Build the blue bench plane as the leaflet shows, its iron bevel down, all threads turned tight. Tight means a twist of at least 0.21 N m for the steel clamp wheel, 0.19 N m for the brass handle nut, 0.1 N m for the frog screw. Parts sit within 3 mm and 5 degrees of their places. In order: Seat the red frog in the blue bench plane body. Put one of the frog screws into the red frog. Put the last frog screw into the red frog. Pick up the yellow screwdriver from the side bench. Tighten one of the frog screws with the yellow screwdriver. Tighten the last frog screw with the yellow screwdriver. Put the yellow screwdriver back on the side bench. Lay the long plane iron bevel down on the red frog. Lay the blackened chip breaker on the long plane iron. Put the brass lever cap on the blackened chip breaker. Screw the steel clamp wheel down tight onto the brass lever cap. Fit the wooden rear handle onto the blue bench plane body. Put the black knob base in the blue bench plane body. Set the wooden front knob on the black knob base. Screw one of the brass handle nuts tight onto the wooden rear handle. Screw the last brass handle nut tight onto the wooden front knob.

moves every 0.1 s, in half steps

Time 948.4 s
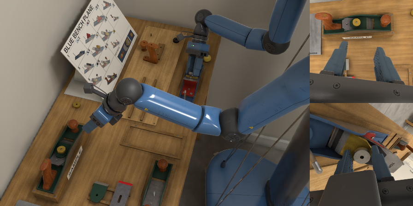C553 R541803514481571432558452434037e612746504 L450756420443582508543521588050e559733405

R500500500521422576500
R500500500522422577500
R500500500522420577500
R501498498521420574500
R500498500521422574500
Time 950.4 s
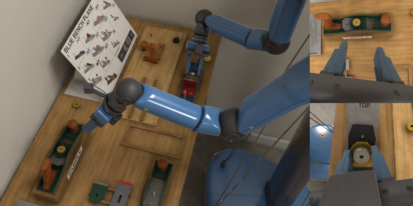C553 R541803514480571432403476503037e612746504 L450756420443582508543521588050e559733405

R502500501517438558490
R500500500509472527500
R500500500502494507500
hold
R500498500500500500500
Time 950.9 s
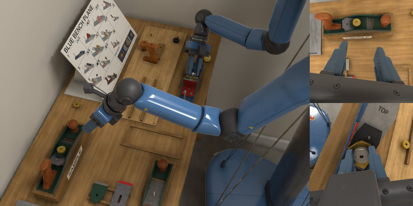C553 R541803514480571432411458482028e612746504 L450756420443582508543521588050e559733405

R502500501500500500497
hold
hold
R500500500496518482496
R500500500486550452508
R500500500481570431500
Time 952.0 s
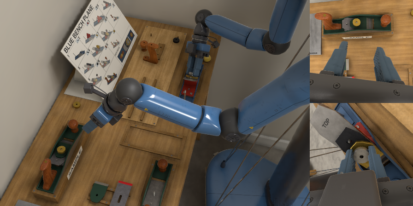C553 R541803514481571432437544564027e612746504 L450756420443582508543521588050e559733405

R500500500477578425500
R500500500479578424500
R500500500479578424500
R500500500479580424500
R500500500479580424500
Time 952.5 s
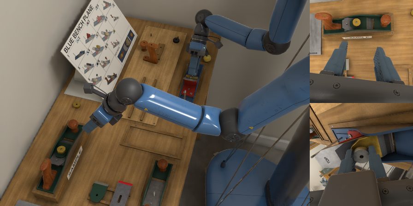C553 R541803514481571432534570563027e613746504 L450756420443582508543521588050e559733405

R499500502479578424500
R499500502478578423500
R499502502479580424500
R499502502479580424500
R499502502479578424500
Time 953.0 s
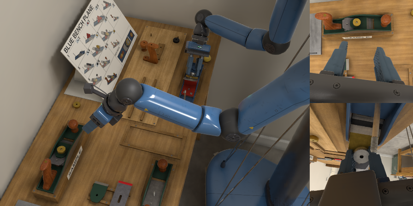C553 R541803514481571432598518491027e612746504 L450756420443582508543521588050e559733405

R500502500479578424500
R502502501479580424500
R502502501479580424500
R502502501479578424500
R502502501479578424500
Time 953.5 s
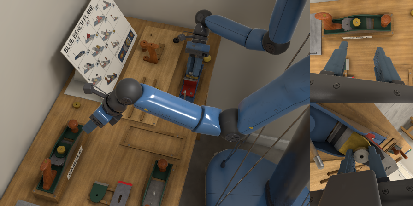C553 R540803514480571432553449432027e612746504 L450756420443582508543521588050e559733405

R502502501479578424500
R502500501479578424500
R502500501479578424500
R502500501484562441500
R502500501492530471500
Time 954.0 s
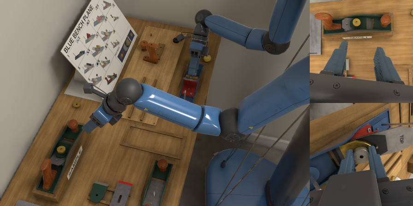C553 R540803514480571432467430437027e612746504 L450756420443582508543521588050e559733405

hold
hold
R502500501500500500510
R502500501500500500509
hold
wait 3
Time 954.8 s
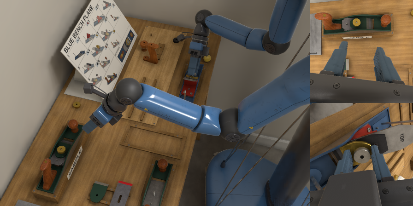C553 R541804514480571432466430437036e612746504 L450756421443582508543521588050e559733405

R500500500502494505500
R500500500510466531500
R500498500518436560500
R500498500519424574500
R501500498521422576500
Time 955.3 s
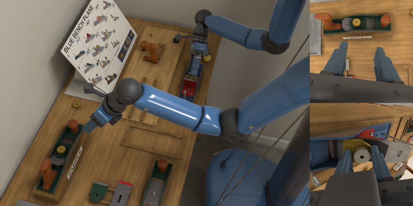C553 R541803514481571432520435427036e612746504 L450756420443582508543521588050e559733405

R500500500521422576500
R500500500521422576500
R500500500522422577500
R500500500522422577500
R500500500523420575500
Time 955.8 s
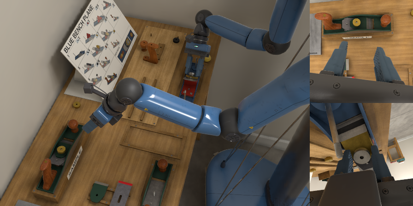C553 R541804514480571432593493465036e613746504 L450756421443582508543521588050e559733405

R500498500521420574500
R500498500521422576500
R500500500521422576500
R502500501522422577500
R500500500523422575500
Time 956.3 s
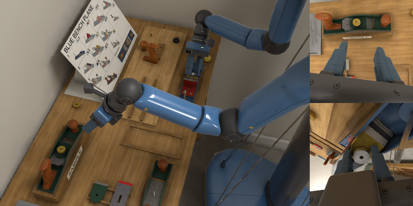C553 R541804514480571432572558539036e613746504 L450756421443582508543521588050e559733405

R501500498521420574500
R500498500521420574500
R500498500521422576500
R500500500521422576500
R502500501522422577500
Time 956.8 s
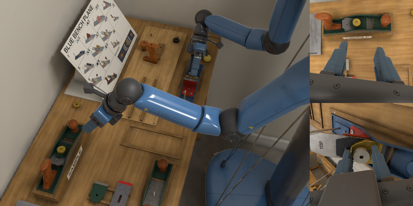C553 R541804514481570432477565573036e612746504 L450756420443582508543521588050e559733405

R500500500522422577500
R500500500523422575500
R500500500521422574500
R500500500521420576500
R500498500522420577500
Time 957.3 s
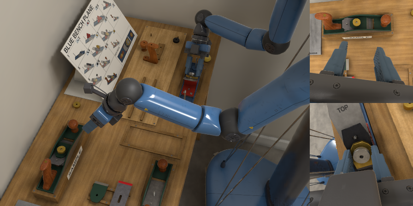C553 R541804514481570432406506533036e612746504 L450756420443582508543521588050e559733405

R500498500522422577500
R501500498521428570490
R503500499512454543500
hold
R499500502501498503500
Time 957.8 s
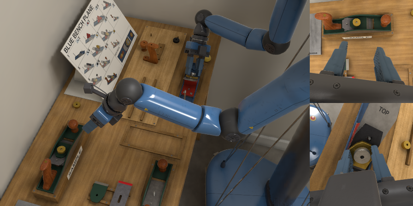C553 R541804514481571432411458482032e612746504 L450756420443582508543521588050e559733405

hold
hold
R500500500498506495500
R500500500490534469500
R500500500483562438500
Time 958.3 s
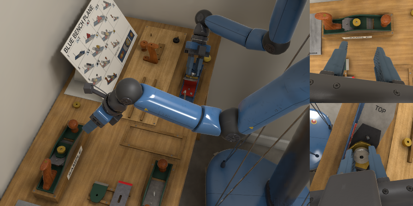C553 R541803514480570432406467493028e612746504 L450756420443582508543521588050e559733405

R502500501481576426500
R502500501479578424500
R502500501478578423500
R502500501479580424500
R500500500479578424500
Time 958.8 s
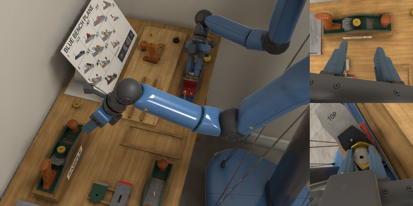C553 R541804514480571432429537560028e613746504 L450756420443582508543521588050e559733405

R500500500478578423500
R500500500478578423500
R500500500479578424500
R502500501479580424500
R502500501479580424500
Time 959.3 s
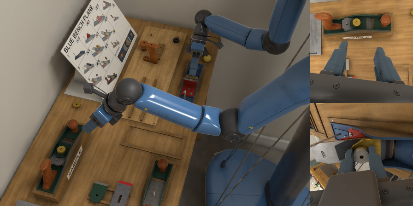C553 R541804514481571432514571570028e612746504 L450756420443582508543521588050e559733405

R500500500479578426500
R500500500479578426500
R500500500478580423500
R502500501478580423500
R502500501479578424500
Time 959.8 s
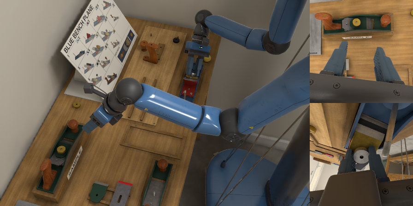C553 R541804514480571432595532506028e612746504 L450756420443582508543521588050e559733405

R502500501479578424500
R500500500479578424500
R500500500477580425500
R502500501479580426500
R502500501479578424500
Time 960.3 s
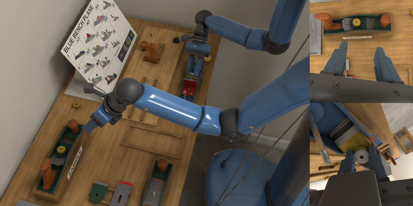C553 R541804514480570432569461439028e613746504 L450756421443582508543521588050e559733405

R502500501478578423500
R500500500478578423500
R500500500479578424500
R500500500482574429500
R500500500488546457500
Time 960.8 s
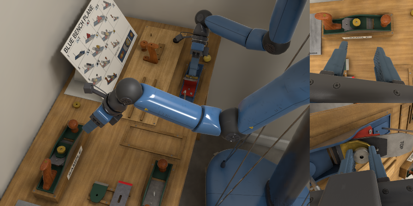C553 R541804514480571432475429434028e613746504 L450756421443582508543521588050e559733405

R502500501495516485500
hold
hold
R500500500500498500509
hold
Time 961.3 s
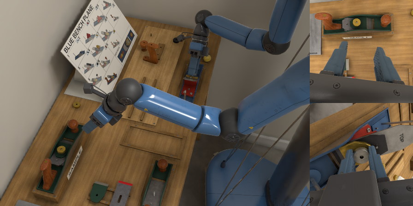C553 R541804514481570432466430437028e612746504 L450756420443582508543521588050e559733405

hold
hold
R500500500502496505500
R500500500510468531500
R502500501518438560500
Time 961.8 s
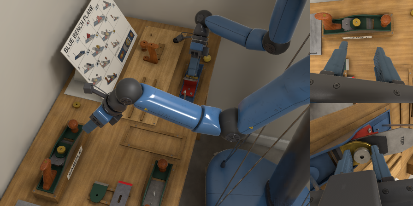C553 R541804514481571432480429432037e612746504 L450756421443582508543521588050e559733405

R502498501521424574500
R500498500521422576500
R500500500521420576500
R500500500523420575500
R500500500523422575500
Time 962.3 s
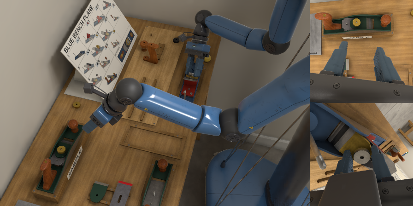C553 R541804514481571432573464442037e612746504 L450756421443582508543521588050e559733405

R500500500521422576500
R500498500521420576500
R500498500521420576500
R500500500521422576500
R500500500521422576500
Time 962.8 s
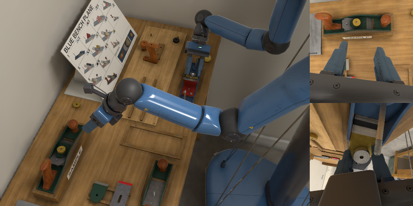C553 R540804514480570432593536510037e612746504 L450756420443582508543521588050e559733405

R500500500523422575500
R500500500523422575500
R503500499521422574500
R503498499521420576500
R500498500521420576500
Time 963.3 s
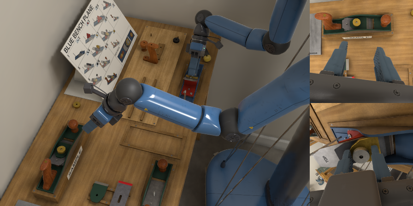C553 R541804514481571432518571568037e612746504 L450756420443582508543521588050e559733405

R500500500522422577500
R500500500522422577500
R500500500521422574500
R500500500521422574500
R500500500522422577500
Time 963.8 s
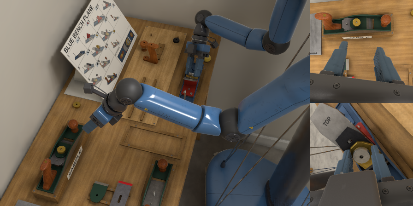C553 R541804514481571432425534557037e612746504 L450756420443582508543521588050e559733405

R500500500522420577500
R500498500523420575500
R500498500521422574500
R500500500518428571463
R500500500511454545500
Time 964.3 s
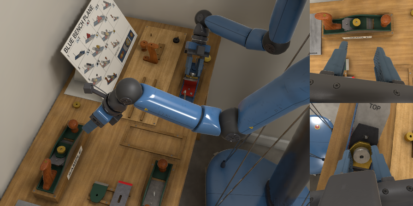C553 R540804514481570432407464489037e612746504 L450756420443582508543521588050e559733405

R502500501505484515500
hold
hold
R500500500500500500500
R500500500498506495500
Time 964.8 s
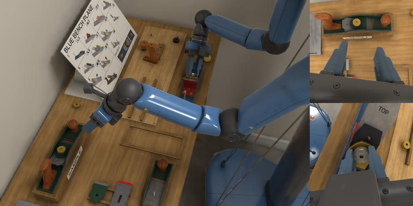C553 R540804514481571432411458482027e612746504 L450756420443582508543521588050e559733405

R500500500490532469500
R500500500484560441500
R500500500480574428500
R500500500481576426500
R500500500479576426500
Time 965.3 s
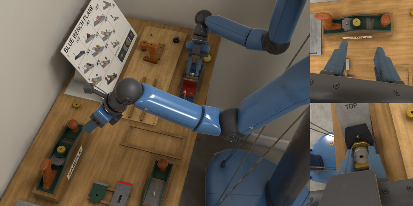C553 R541804514480571432407508535027e612746504 L450756421443582508543521588050e559733405

R500500500479576426500
R500500500479576426500
R500500500479576426500
R500500500479576426500
R500500500479576426500
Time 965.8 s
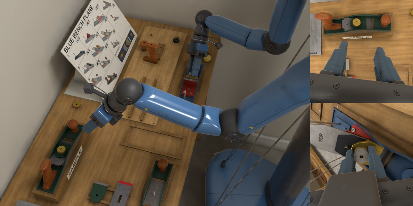C553 R541804514480571432478565573027e613746504 L450756420443582508543521588050e559733405

R500500500479576426500
R500500500479576426500
R500500500479576426500
R500500500479576426500
R499500502479576426500
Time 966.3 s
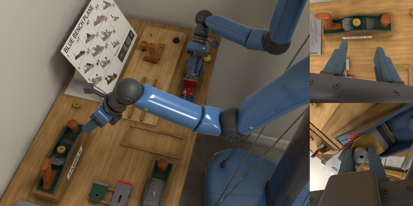C553 R541804514480571432570559540027e613746504 L450756420443582508543521588050e559733405

R499502502479570430500
R499502502486544456500
hold
hold
R499502502500500500500
hold
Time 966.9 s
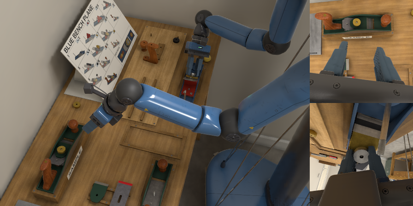C553 R541804514480570432594533507027e612746504 L450756420443582508543521588050e559733405

R499502502501502498500
R499502502497514486500
R499502502493526474500
R501502503492532469500
R501502503491534467500
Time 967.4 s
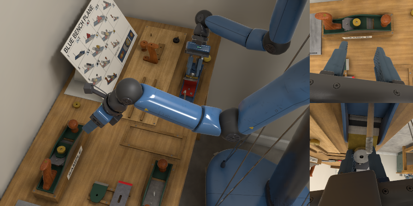C553 R541804514480570432598517489027e613746504 L450756420443582508543521588050e559733405

R501502503491534467500
R502502501491534467500
R502502501491534467500
R502502501491534467500
R502502501491534467500
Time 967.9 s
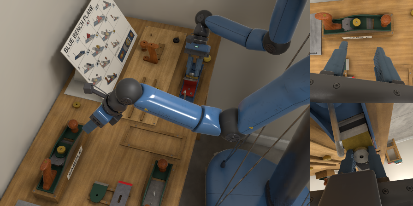C553 R540804514480571432590485458027e613746504 L450756420443582508543521588050e559733405

R502502501491534467500
R502502501491534467500
R502502501491534467500
R502502501490534464500
R502502501491534467500
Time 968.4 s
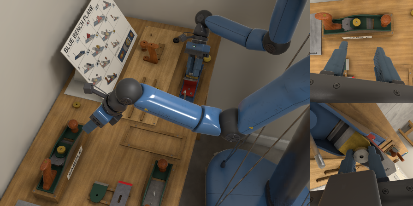C553 R540804514480571432563456436027e612746504 L450756420443582508543521588050e559733405

R502502501493526474500
R500500500499498502500
R500500500503490510500
hold
hold
hold
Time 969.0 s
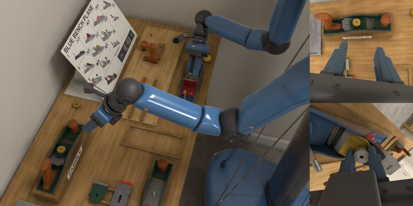C553 R540804514480570432556451433027e613746504 L450756421443582508543521588050e559733405

R500500500498512489500
R502500501496522477500
R502500501496518482500
R500500500497510490500
hold
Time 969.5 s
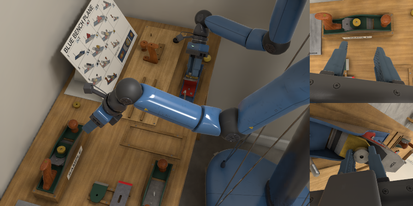C553 R540804514481571432544445429027e613746504 L450756420443582508543521588050e559733405

hold
R500500500499502497512
hold
hold
hold
hold
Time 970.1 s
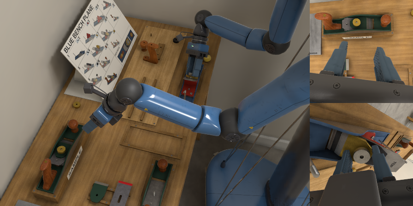C553 R540804514481571432543444429039e612746504 L450756420443582508543521588050e559733405

hold
hold
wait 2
R506480519502500501500
R504462540504494506509
R487454551518476522500
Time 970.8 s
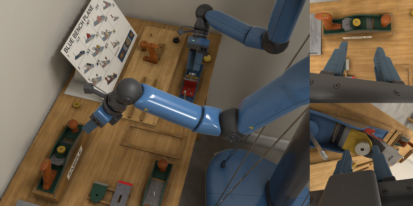C553 R541798520480572434548448429039e612746505 L450756420443582508543521588050e559733405

R468454556535456537500
R454456555544444547500
R443456549548438550500
R441452544551434547500
R440448541552430545500
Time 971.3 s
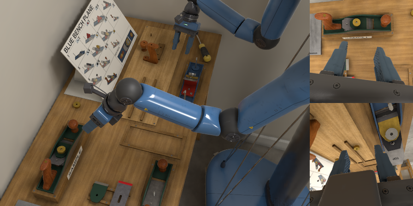C553 R527786534477588458592506461048e605746510 L450756421443582508543521588050e559733405

R438450541551428540500
R434456539549426533500
R428472539547420522500
R424490538544416512500
R423510533537414499500
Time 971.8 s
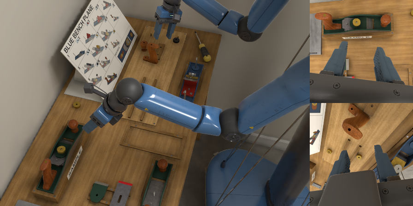C553 R507778544479596480586528542048e590743518 L451756421443582508543521588050e559733405

R428526526530414483500
R443534515519418471500
R459538506511428466500
R478530500504442467500
R493518495500456470500
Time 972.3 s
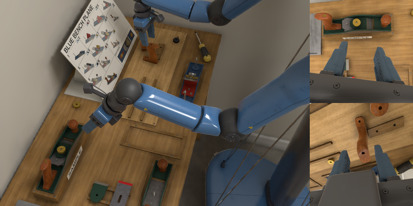C553 R495787547517598490543502590048e562729525 L450756421443582508543521588050e559733405

R501508496499476480500
hold
hold
R503500499500500500500
hold
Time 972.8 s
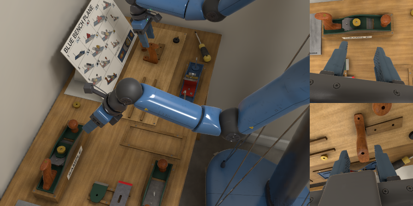C553 R495788547524597491537500593048e557725525 L450756421443582508543521588050e559733405

R500502500
R503518499
R510540497
R515554495500502500500
R517560496
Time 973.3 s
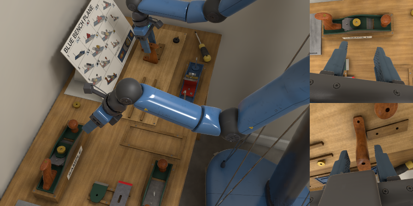C553 R497797546524597491538500593048e557726525 L450756420443582508543521588050e559733405

R515560495499502502500
R515554495500502500500
R510534497500502500500
hold
R500500500
hold
R500498500500500500474
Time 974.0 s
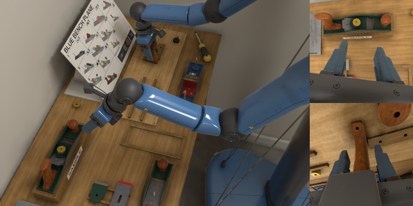C553 R500807545524597490539500592048e558726525 L450756420443582508543521588050e559733405

hold
hold
hold
hold
hold
hold
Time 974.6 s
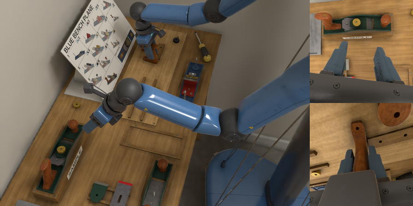C553 R500807545524597490539500592028e558726525 L450756420443582508543521588050e559733405

hold
R502500501500500500493
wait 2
R501472498502500501500
R496450492502504505500
R487468465506518524500
R483494438510534542500
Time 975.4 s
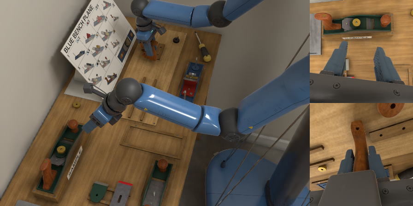C553 R498800542515598491544501590027e564731522 L450756421444582508543521588050e559733405

R487500416506546553500
R492490403496552561500
R504470397486554559500
R520446396475554548500
R534436397465552532500
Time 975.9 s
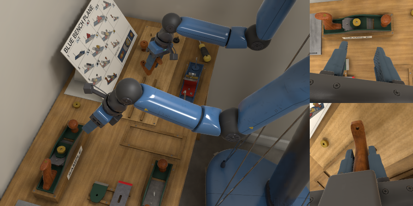C553 R498794516462592492573535558027e599745508 L450756420443582508543521588050e559733405

R544436399458550514500
R556442401456550492500
R571454401456550469500
R584462406463552452500
R595464416472554438500
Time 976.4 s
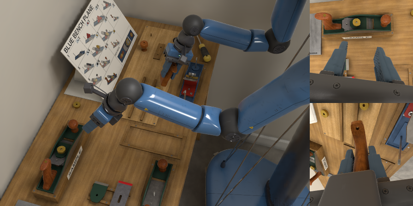C553 R516779490467592478594535501027e613746506 L450756421443582508543521588050e559733405

R588476435482548440500
R565496458491534456500
R540508479497518473500
hold
R503500499499502497500
